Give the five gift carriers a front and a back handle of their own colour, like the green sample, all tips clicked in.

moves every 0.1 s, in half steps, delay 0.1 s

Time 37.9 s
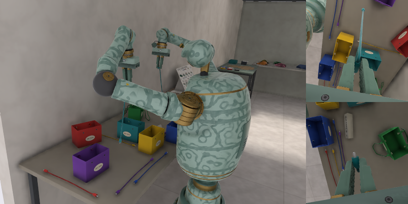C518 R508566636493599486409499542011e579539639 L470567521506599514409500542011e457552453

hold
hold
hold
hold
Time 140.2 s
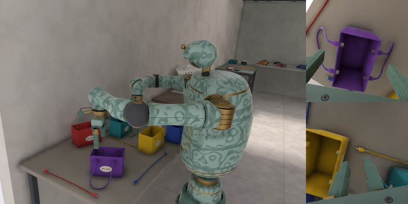C518 R478634558499599483400500502026e505588634 L442632494500600499503501600110e488573438

L526516501
L540526500500498498500
L540538500
L530550501
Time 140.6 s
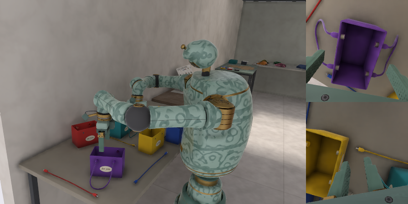C518 R478634558499599483400500502026e505588634 L449636494500600499502501600110e488575435

L518556499
L508558500502500500500
L502550500
L502536500
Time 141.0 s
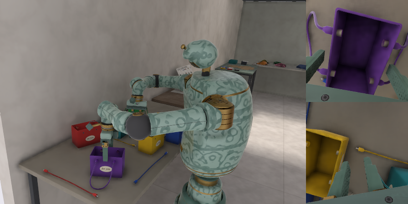C518 R478634558499599483400500502026e505588634 L452648494500600500502500600110e489582433

L502520500
hold
hold
hold
L500502500500500500497
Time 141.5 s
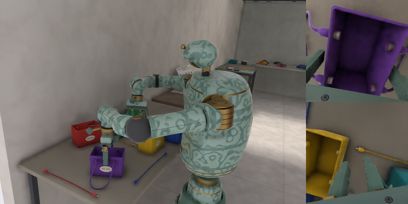C518 R478634558499599483400500502026e505588634 L452652494500600500502500600110e490585433

hold
L502502500500500500497
hold
L500500500500500500497
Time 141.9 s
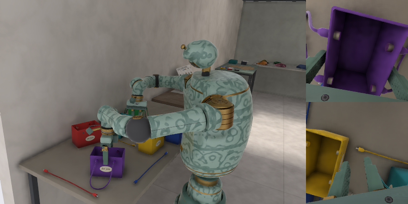C518 R478634558499599483400500502026e505588634 L452652494500600500502500600104e489585433

hold
L502502500500500500497
L502502500
L500502500500500500497
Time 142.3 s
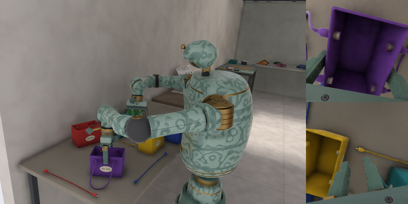C518 R478634558499599483400500502026e505588634 L452652494500600500502500600098e489585433

hold
L502502500500500500497
hold
L502502500500500500497
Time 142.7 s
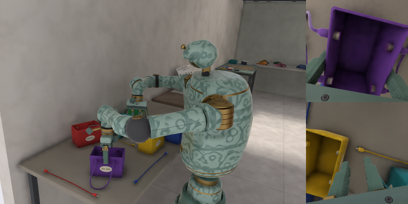C518 R478634558499599483400500502026e505588634 L452652494501600500502500600092e489585433

hold
L500502500500500500497
hold
L500494500
L500482500
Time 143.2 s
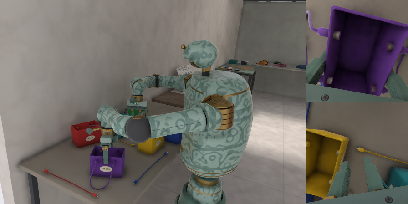C518 R478634558499599483400500502026e505588634 L452652494501600500502500600090e489585433

L498474498500492502500
L490476496500476502500
L476480495500452500500
L460482492500430500500
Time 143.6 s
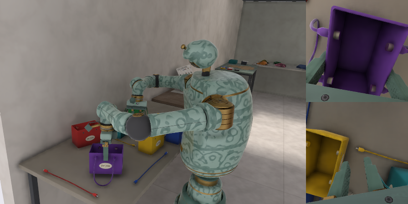C518 R478634558499599483400500502026e505588634 L451647494500600500493500600090e489583433

L449486488498418502500
L445492487498412502500
L451502486500418502500
L464510492500436502500
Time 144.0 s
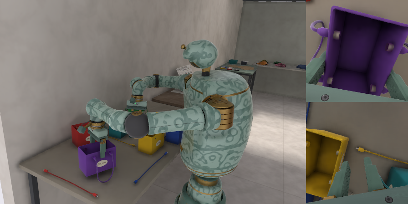C518 R478634558499599483400500502026e505588634 L438644491500600500431500573090e488583438

L478522493500458502500
L490534496500480502500
L496534498
L500524500500500500500
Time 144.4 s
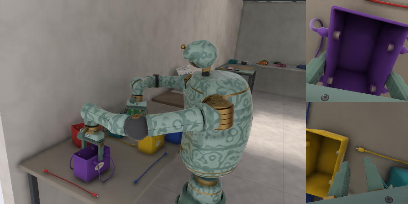C518 R478634558499599483400500502026e505588634 L434650490500600500414500551090e488587441

L500514500
hold
hold
hold
R502502500500500500540 L502506500498500500520
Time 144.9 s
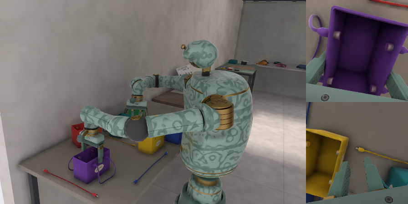C518 R478634558499599483400500502026e505588634 L434652490500600500414500551090e488589442

R502502500500500500540
R500502500500500500540
R500502500500500500540
R502500500500500500540
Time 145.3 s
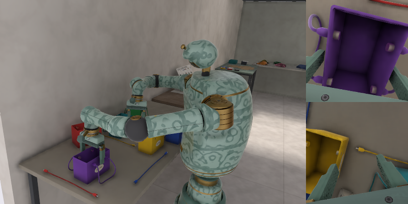C518 R478634558499599483400500502083e505588634 L434653490500600499414500551110e488589442

R502500500500500500512
hold
hold
R500502496500494500500 L500496500
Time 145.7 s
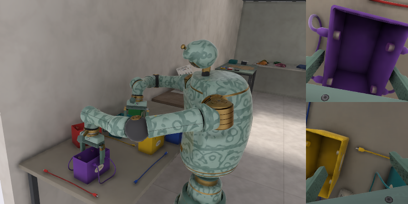C518 R478634558499599483400500502110e505588634 L434653490500600499414500551110e488589442

R500502490500484500500 L500488500
R497500480502466502500 L502474500
R494500466504446502500 L502460500
R494500454504428502500 L502454498
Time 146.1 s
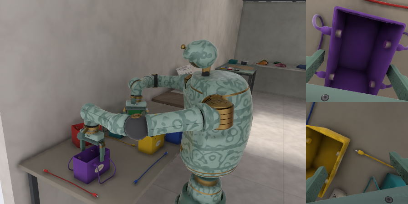C518 R477634555502599484402499482110e503587631 L434648490500600499414500551110e487587442

R491500446504414502500 L506460496
R491498444504408504500 L519468487
R493498442504408504500 L535474472
R493498442502408506500 L552480459
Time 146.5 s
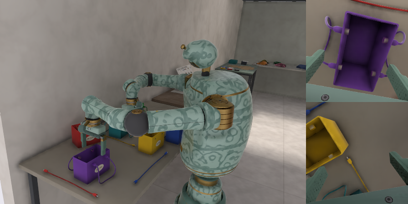C518 R475634543509599492434500425110e492583618 L437640488499600499414500552110e488582438

R491498442500408506500 L568484449
R491498444500406506500 L577488442502500498500
R493500444500406506500 L579492440e546506416
R491500442498408506500 L581496440
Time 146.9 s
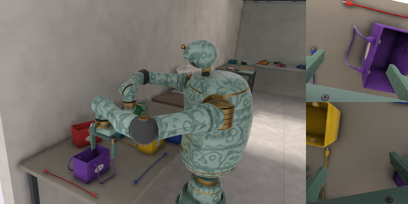C518 R473633530508600500499500400110e484576603 L451636476499600500414499552110e494580421

R491498442498408506500 L581498438
R491498444496406506500 L581498440
R493500444496408504500 L579498442
R493500446496412504500 L572500446
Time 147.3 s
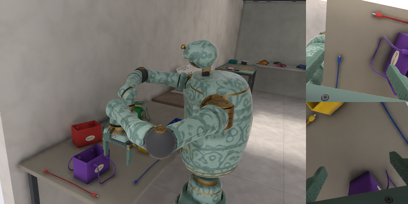C518 R471633517503600502566500424110e481570588 L469635463499600500414499551110e507581403

R492498450494420502500 L558500455
R494500462494438502500 L543500468
R497500476496460502500 L527502481
R497500488498478502500 L516502491
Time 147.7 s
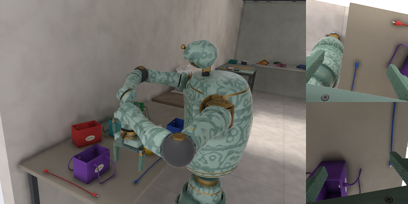C518 R469632507500600500595500469110e481567578 L480634454499600500414500551110e519580393

L508502496
hold
hold
hold
B499499499
